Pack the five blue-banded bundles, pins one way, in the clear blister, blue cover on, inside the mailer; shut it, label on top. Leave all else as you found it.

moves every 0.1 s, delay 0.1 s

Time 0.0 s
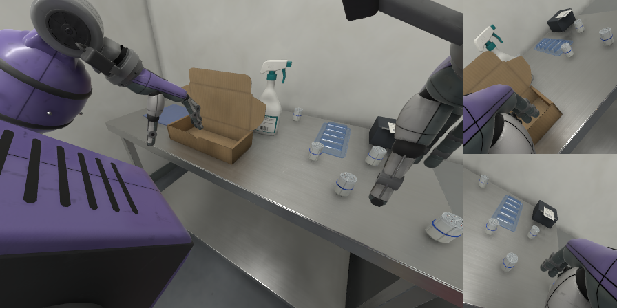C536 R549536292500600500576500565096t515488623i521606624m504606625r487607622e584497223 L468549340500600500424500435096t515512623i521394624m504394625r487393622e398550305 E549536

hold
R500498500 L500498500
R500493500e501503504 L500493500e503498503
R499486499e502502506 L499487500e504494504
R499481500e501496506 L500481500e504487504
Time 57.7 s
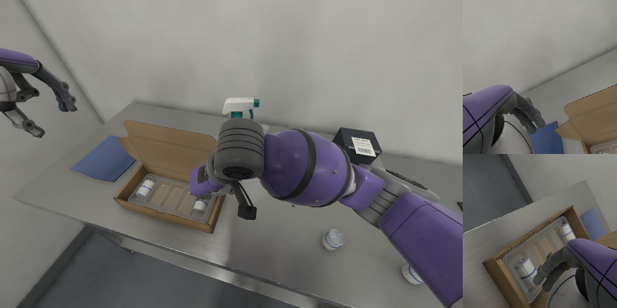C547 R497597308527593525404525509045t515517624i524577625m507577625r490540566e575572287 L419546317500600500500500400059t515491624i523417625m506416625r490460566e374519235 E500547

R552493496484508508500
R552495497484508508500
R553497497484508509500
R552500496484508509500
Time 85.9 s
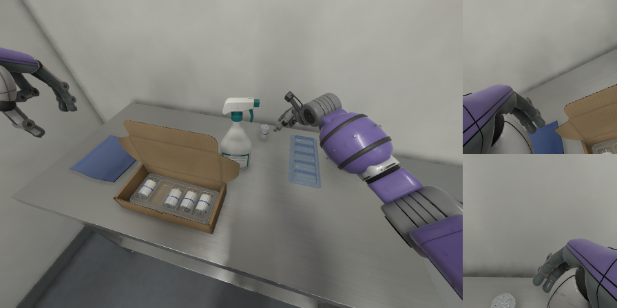C547 R546603385455585527552500585044t515517625i524576625m506576625r490540566e583575282 L419546317500600500500500400059t515491624i523417625m506416625r490460566e374519235 E500547

R492507505t500495500i500505500m500505501
R485514509m500505500
R481519512
R480520514
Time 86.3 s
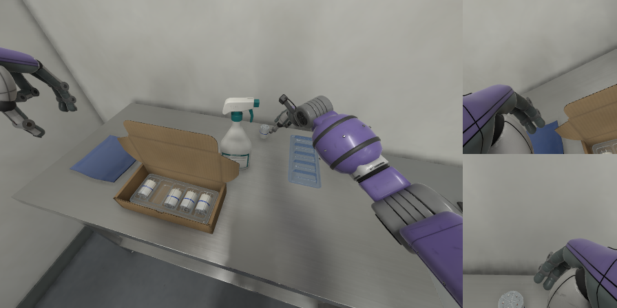C547 R541607389455585527552500586053t515513625i524581625m506581625r490540566e577576284 L419546317500600500500500400059t515491624i523417625m506416625r490460566e374519235 E500547

R482518512
R487513508
R493507504
hold
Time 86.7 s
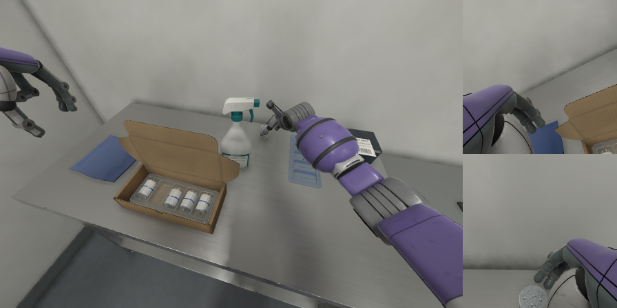C547 R535613392455585527552500586054t515512625i524581625m506582625r490540566e570576287 L419546317500600500500500400059t515491624i523417625m506416625r490460566e374518235 E500547

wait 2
Rt500504500i500497500m500497500
Rt500506500i500495500m500495500
Rt500506500i500495500
Rt500505500i500495500m500495500
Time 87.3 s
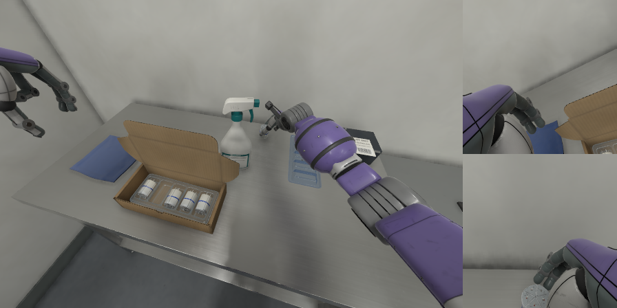C547 R535613392455585527552500586046t515517625i524577626m506578625r490540566e570576287 L419546317500600500500500400059t515491624i523417625m506416625r490460566e374519235 E500547

Rt500504500i500495500m500495500
Rt500504500i500495500m500495500
Rt500504500i500495500m500495500
Rt500504500i500494500m500495500
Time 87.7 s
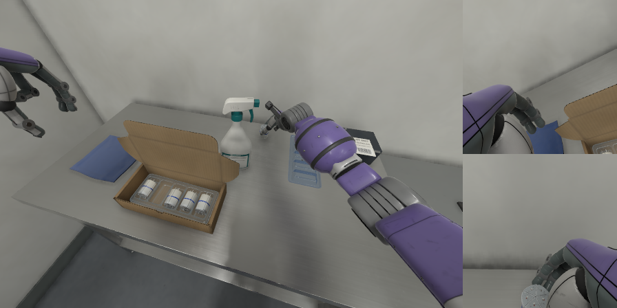C547 R535613392455585527552500586035t515521625i524571626m506572625r490540566e570576287 L419546317500600500500500400059t515491624i523417625m506416625r490460566e374519235 E500547

Rt500500499i500497500m500495500
Ri500500499m500495500
Rt500507499i499497499m500499499
Rt501516497i499493498m500497498r500500498
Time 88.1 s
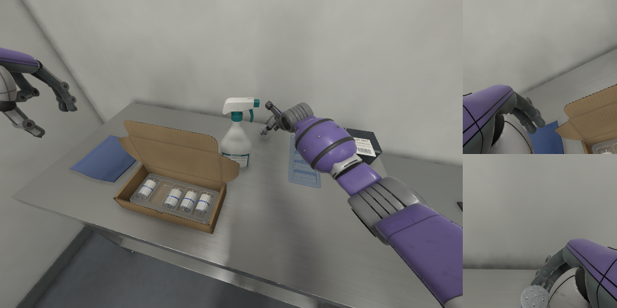C547 R535613392455585527552500586033t515520624i524569625m506567626r490540566e570576287 L419546317500600500500500400059t515491624i523417625m506416625r490460566e374519235 E500547

Rt501519497i499491499m500495498r500500497
Rt502516496i499491498
R500499501i499490498m500493498r500500497
R500492501r500500497
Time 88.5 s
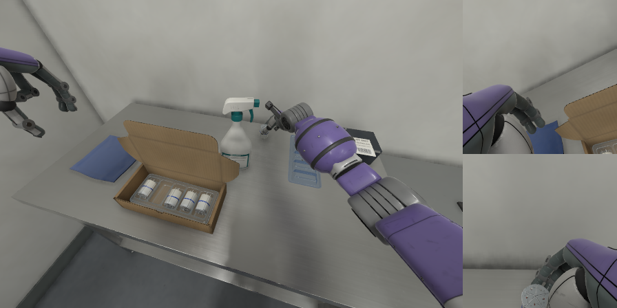C547 R535613392455585527552500586030t515524624i524569626m506569625r490540563e570576287 L419546317500600500500500400059t515491624i523417625m506416625r490460566e374519235 E500547

R500482500t502516496
R500471499500499500500r500500497
R500463498500498500500t502517496i498490497m500493497
R499453495499494499500i498489497r500501497e513482506
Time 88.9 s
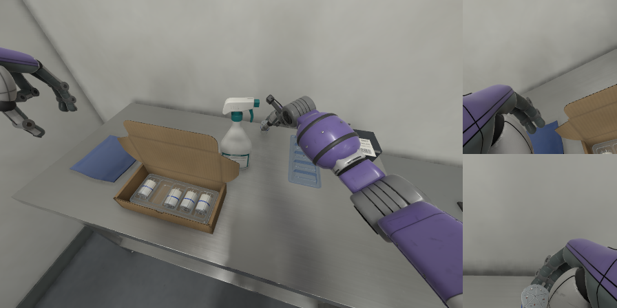C547 R535604392455585527551500586030t515524624i524569626m506568625r490540559e572573288 L419546317500600500500500400059t515491624i523417625m506416625r490460566e374519235 E500547

R498449491498491497500t502518495m500492497e515478507
R497447488498489496500t502520495e514476508
R496447487498488496500t503522494i499488497m500491497r500501499
R497445487498488496500
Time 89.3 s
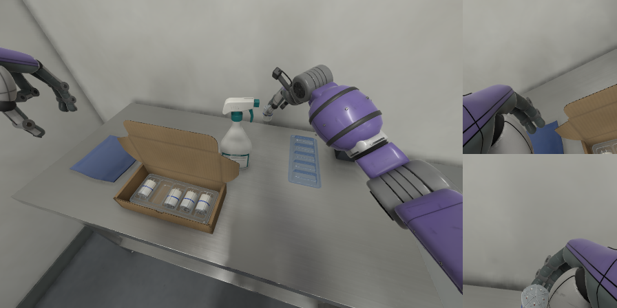C547 R534583388455587520540500592029t515524624i524569625m506568625r490541557e578563291 L419546317500600500500500400059t515491624i523417625m506416625r490460566e374519235 E500547

R497447488498488497500r500501499
R497446488498488497500i498488497r500501499
R497446488498488496500
R495446487498487496500
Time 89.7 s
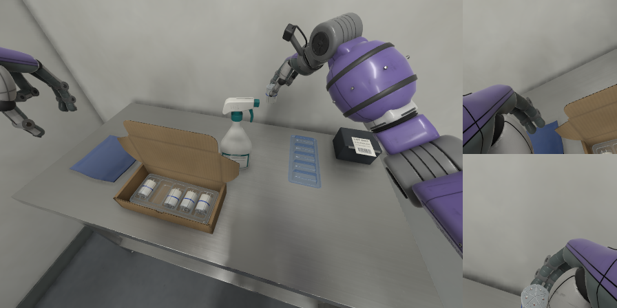C547 R533560382458590510524500597029t515524624i524568625m507568625r490543556e579552295 L419546317500600500500500400059t515491624i523417625m506416625r490460566e374518235 E500547

R492448485498487495500
R484454481500486493500
R476465477501485492500
R467477474503484490500e492484505
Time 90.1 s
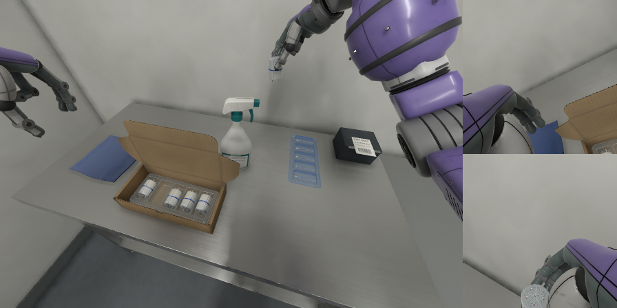C547 R528540375464593502504500600029t515524624i524568625m507568625r490543555e576540299 L419546317500600500500500400059t515491624i523417625m506416625r490460566e374518235 E500547

R462488473504484489500e491490504
R459496473505485489500
R457498471505485489500
R457500471505485489500
